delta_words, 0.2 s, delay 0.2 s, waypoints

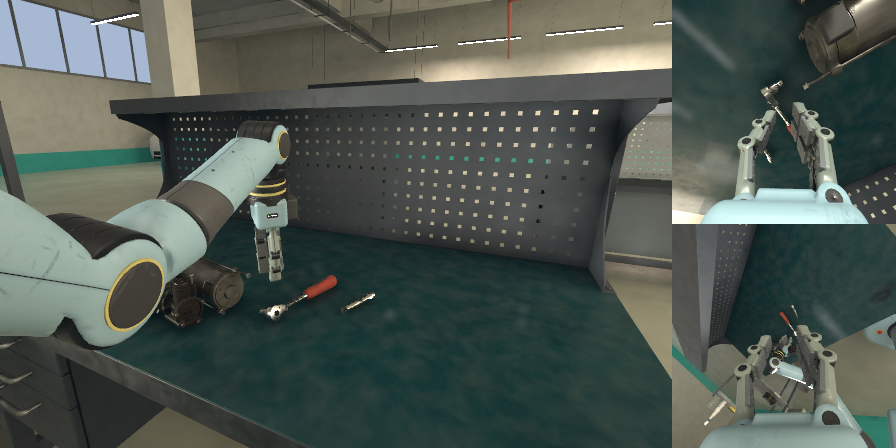R 290 -172 447, -23 86 45, 20 49 -85, 34. L -115 250 577, -1 99 13, -37 -12 92, 22. Head 26 16. Camera 338, 0 27 96, 100 0 0

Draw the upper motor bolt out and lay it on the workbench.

R left 1 L left 14 up 10 away 1 tipaway 4 cw 16
